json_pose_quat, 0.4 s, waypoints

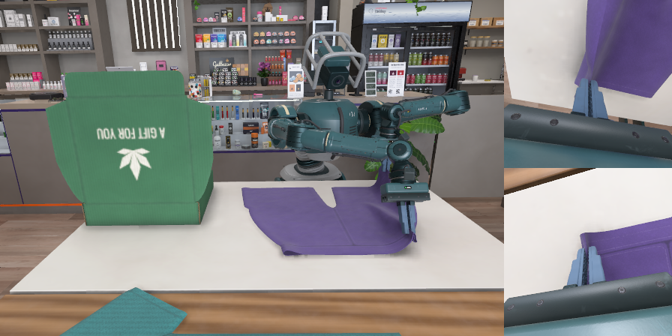R 678 -87 52, 48 -13 -87, -26 -96 0, 5. L 320 96 96, -1 1 -100, -27 -96 -1, 3. Base. Camera 1324 -671 472, -92 24 -30, 25 97 -2
{"right": {"position": [0.678, -0.087, 0.052], "rotation": [0.034, 0.958, -0.128, 0.255], "gripper": 0.005}, "left": {"position": [0.320, 0.096, 0.096], "rotation": [0.003, -0.991, 0.136, 0.003], "gripper": 0.003}, "base": [0.000, 0.000, 0.000]}

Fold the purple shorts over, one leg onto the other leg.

{"right": {"position": [0.674, -0.098, 0.068], "rotation": [0.035, 0.958, -0.128, 0.255], "gripper": 0.000}, "left": {"position": [0.309, 0.051, 0.141], "gripper": 0.005}}
